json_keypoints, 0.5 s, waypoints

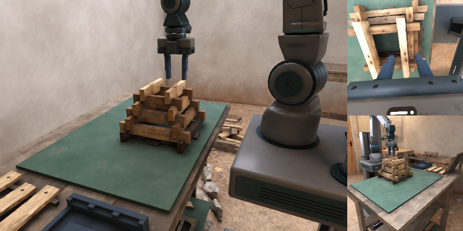R 418 -29 231, 0 1 -100, -100 -7 0, 44. Base. Camera 88 676 423, 40 -83 -40, -90 -43 -2
{"arm": {"points": [417.8, -30.0, 351.0, 449.7, -26.6, 231.0, 385.6, -31.0, 231.0]}, "base": [0.0, 0.0, 0.000]}

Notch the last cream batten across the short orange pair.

{"arm": {"points": [378.9, -26.8, 411.8, 410.5, -23.3, 291.7, 346.3, -27.7, 291.9]}, "base": [0.1, 0.0, 0.000]}
